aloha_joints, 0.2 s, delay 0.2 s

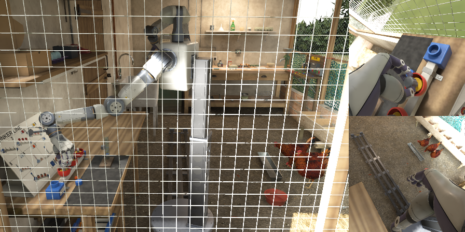R joints -17 142 51 139 -48 99 28, 300 -251 1350, 38 -8 -92, -61 -77 -18, 96, tips 15 -12 123, 21 106 124, 4 106 125, -13 107 122, -28 104 102. L joints 38 32 28 39 -27 -107 119, 402 664 950, 0 -1 -100, 96 -27 0, 20, tips 16 -29 124, 24 -64 125, 6 -63 125, -10 -40 61, -21 -40 55. Torso joints 894. Base. Camera -456 1618 1571, 29 -91 -31, -95 -31 1
[0.668, 0.552, 0.489, 0.682, -0.479, -1.865, 2.077, 0.21, 0.016, -0.029, 0.124, 0.024, -0.064, 0.125, 0.006, -0.063, 0.125, -0.010, -0.040, 0.061, -0.021, -0.040, 0.055, -0.304, 2.474, 0.885, 2.427, -0.842, 1.719, 0.483, 1.00, 0.015, -0.012, 0.123, 0.021, 0.106, 0.124, 0.004, 0.106, 0.125, -0.013, 0.107, 0.122, -0.028, 0.104, 0.102, 0.894, 0.000, 0.000, 0.000]

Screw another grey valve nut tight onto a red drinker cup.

[0.271, 0.532, 0.400, 1.228, -0.292, -1.675, 1.487, 0.05, 0.017, -0.043, 0.120, 0.023, -0.056, 0.124, 0.006, -0.055, 0.123, -0.010, -0.041, 0.056, -0.021, -0.040, 0.052, -0.306, 2.477, 0.885, 2.426, -0.841, 1.718, 0.484, 1.00, 0.015, -0.012, 0.123, 0.021, 0.106, 0.124, 0.004, 0.106, 0.125, -0.013, 0.107, 0.122, -0.028, 0.104, 0.102, 0.894, 0.000, 0.000, 0.000]
